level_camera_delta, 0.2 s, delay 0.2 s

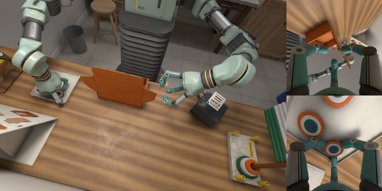R -340 628 332, 0 100 0, 100 0 1, 44, tips 0 -32 134, 25 14 133, -26 14 132. L 128 456 277, -72 69 9, -12 0 -99, 38, tips 0 27 132, 23 -13 133, -24 -13 133. Base. Camera 633, 9 87 49, 99 -11 0

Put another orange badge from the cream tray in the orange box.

R526432518500505500485t500509496i488494494m512494494 L500500500500500500501t500500500i500500500m500501500 B500500500
